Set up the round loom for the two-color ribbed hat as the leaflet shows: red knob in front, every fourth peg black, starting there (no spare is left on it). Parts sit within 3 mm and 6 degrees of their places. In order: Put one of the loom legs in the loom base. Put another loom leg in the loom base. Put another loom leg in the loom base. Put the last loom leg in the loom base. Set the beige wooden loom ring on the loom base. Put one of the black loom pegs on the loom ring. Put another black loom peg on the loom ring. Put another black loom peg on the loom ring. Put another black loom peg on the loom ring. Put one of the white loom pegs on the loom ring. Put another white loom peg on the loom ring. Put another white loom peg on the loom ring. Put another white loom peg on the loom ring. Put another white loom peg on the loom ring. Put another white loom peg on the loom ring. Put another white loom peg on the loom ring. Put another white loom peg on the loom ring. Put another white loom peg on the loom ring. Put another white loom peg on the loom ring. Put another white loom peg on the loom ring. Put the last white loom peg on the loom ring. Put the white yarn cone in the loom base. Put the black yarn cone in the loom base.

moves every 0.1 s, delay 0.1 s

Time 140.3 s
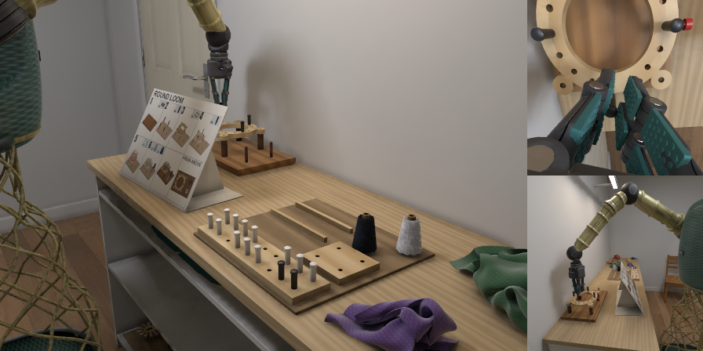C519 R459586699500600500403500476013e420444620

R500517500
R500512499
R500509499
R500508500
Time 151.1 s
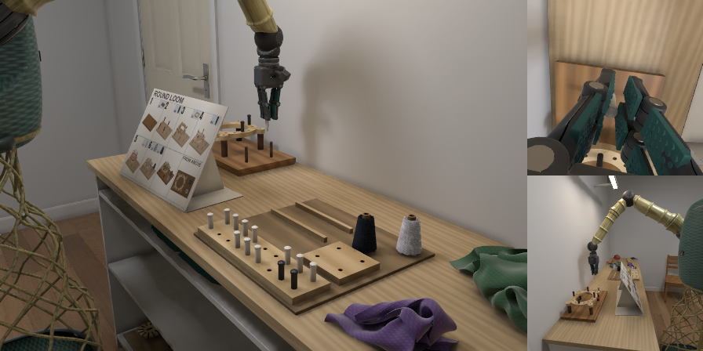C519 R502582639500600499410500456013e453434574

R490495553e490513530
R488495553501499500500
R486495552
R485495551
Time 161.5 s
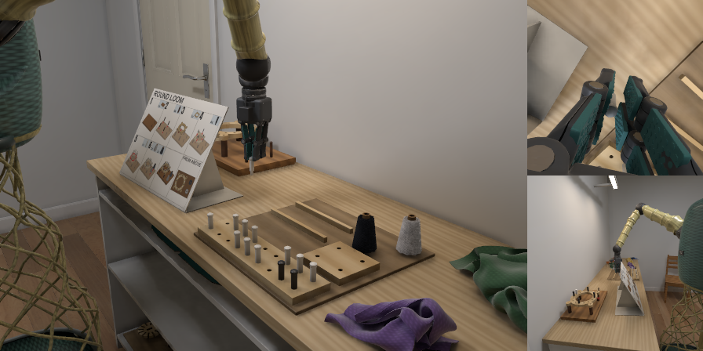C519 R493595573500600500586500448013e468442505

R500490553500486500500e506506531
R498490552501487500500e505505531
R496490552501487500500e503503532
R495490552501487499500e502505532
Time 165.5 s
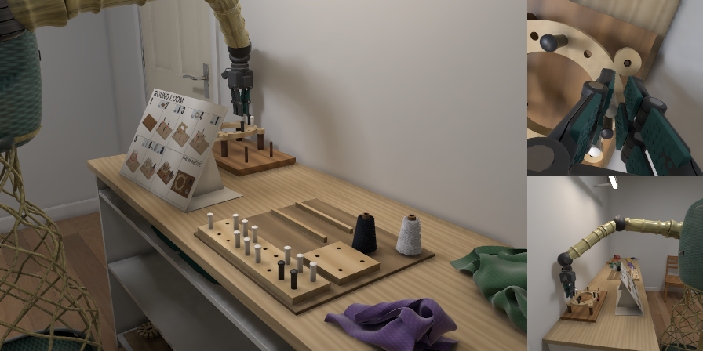C519 R477594706500600500580500560013e459482600

R500501500500500500510
R500501500500500500507
hold
hold
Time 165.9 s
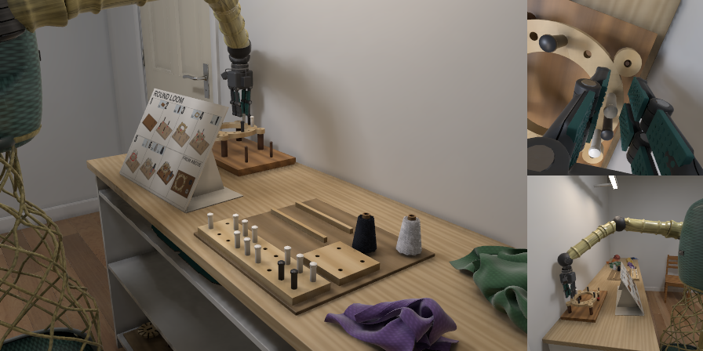C519 R477595706500600500580500560020e459482600

R500494500
R500484500
R499471500
R499459499
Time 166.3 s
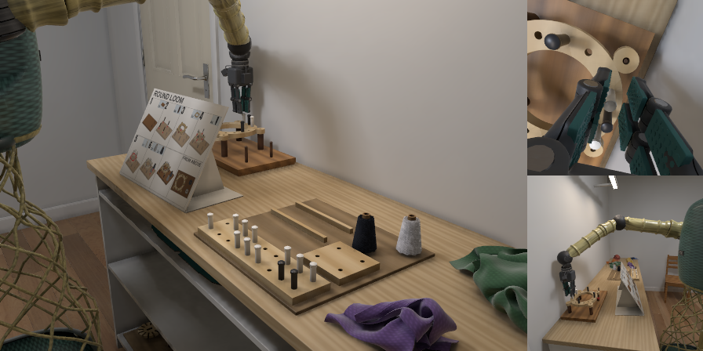C519 R477590706500600500580500560020e459480600

R499450500e499473491
R500447500e499473490
R500447500e498474491
R500447500
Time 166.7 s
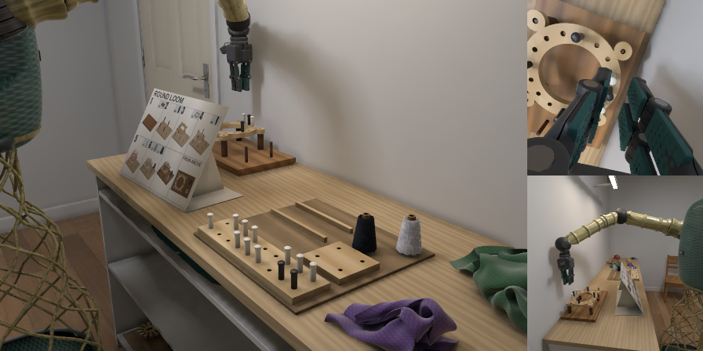C519 R477569706501600500580499560020e458468596

R502448495
R506450486
R512464474500500501506e508478472
R518483461e515485463
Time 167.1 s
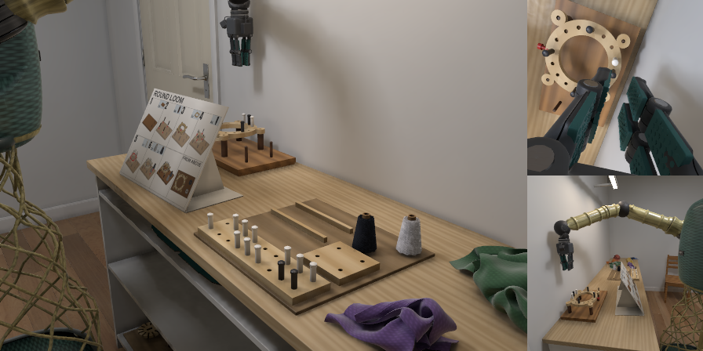C519 R478547702501600501580499560020e457455590

R521500453e518490458
R519507451e518493457
R515509450e516493457
R512509449499501500500e514493457
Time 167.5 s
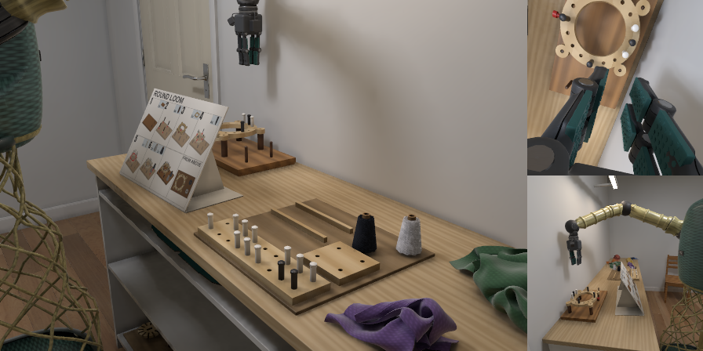C519 R487546682500600501580499559026e464450572

R511509449e512494456
R509510449e510495456
R507511448e508495455
R505509448e507496455
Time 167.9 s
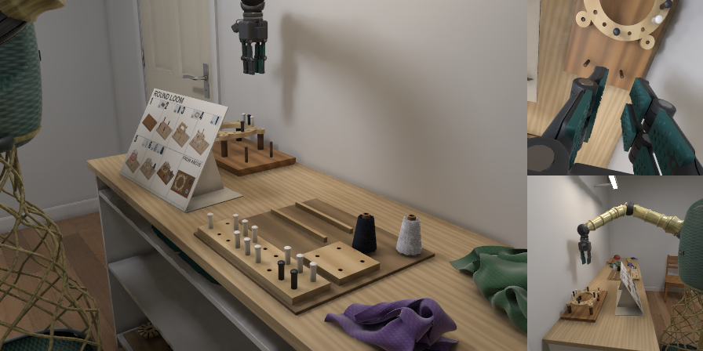C519 R491551659500600500581499559026e469447552

R503509448e506497454
R501510448e504497454
R500510447e502498454
R499509448e501500454
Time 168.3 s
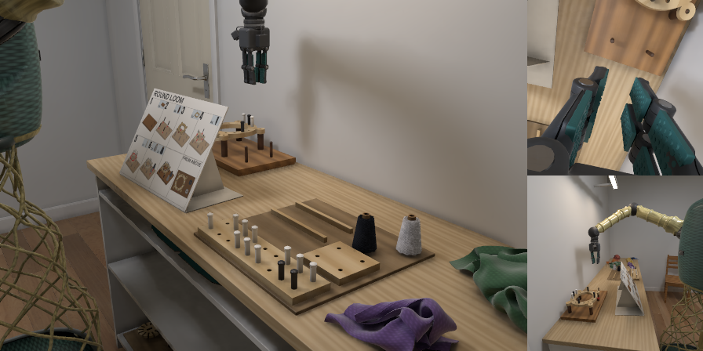C519 R492555636500600501581499559026e471445531

R498510448499501500500e499501454
R498510448e498502454
R497510448
R497509448
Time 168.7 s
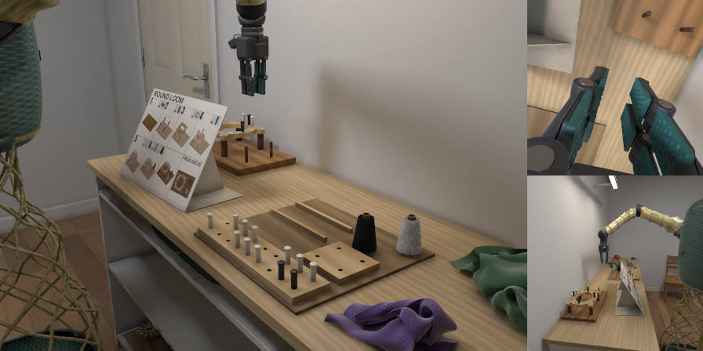C519 R491560612501600500581499558026e471446510

R496510448500501501500e493508451
R496510449e492512449
R495510448e490513450
R494509448e487512450
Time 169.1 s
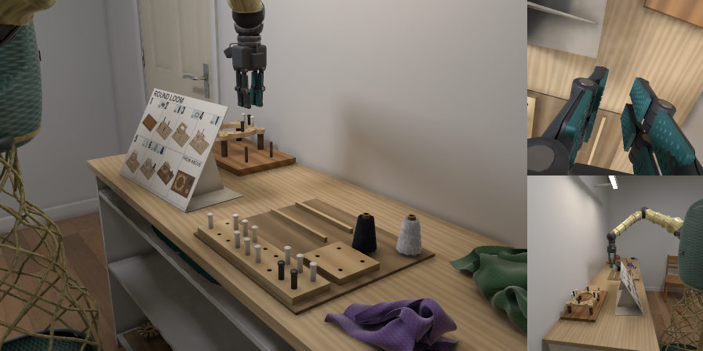C519 R489564589500600501582499557026e467449488

R493509449e485516449
R491510449e483520448
R490510449e480524446
R489509448499501500500e477531445
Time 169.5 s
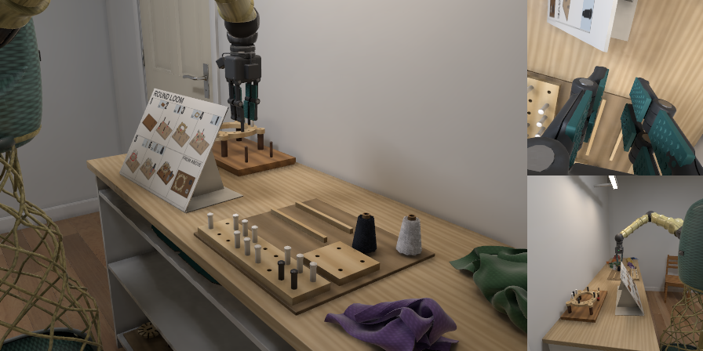C519 R486569567500600501582499557026e460457464

R488509453e476534448
R488507461e477536455
R488506466e476543457
R490505472
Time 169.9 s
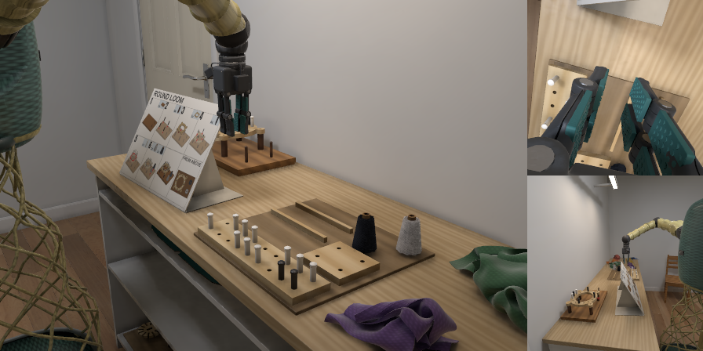C519 R480572547500600502582499557026e449472440

R492504480
R494502486e487539482
R495502489e487554483
R494502490e485569487
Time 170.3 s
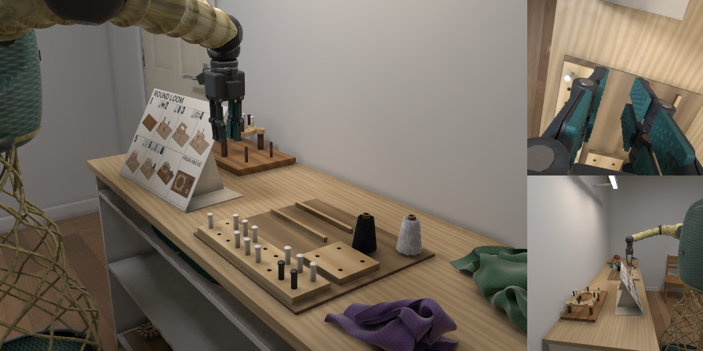C519 R477574539500600501582499557026e440493427

R494502488e482572490
R495502487e482562495
R495502487e483543496
R491506483e477540494
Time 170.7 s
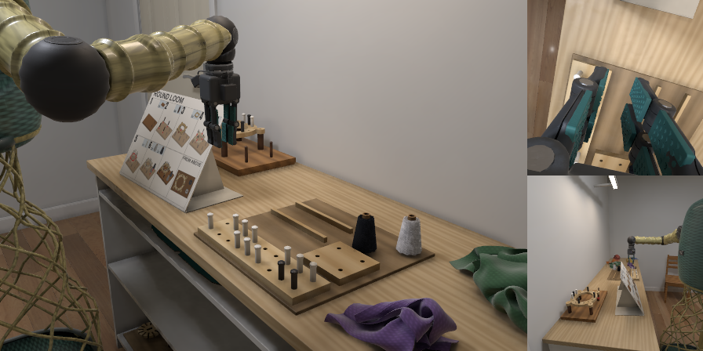C519 R474575534500600502582499557026e432525422

R485513475e465548491
R482521470e456550489
R485532473e458539490
R489544480e465523491
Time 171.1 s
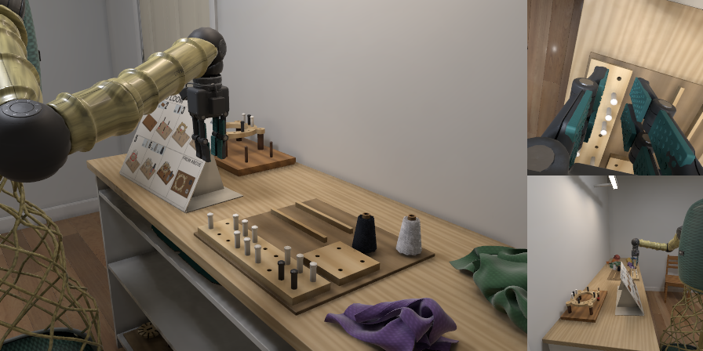C519 R468582524500600502582499557026e416546418

R494550488e481496489
R497548494e493488492
R499538498e497495496
R500526499e498502500
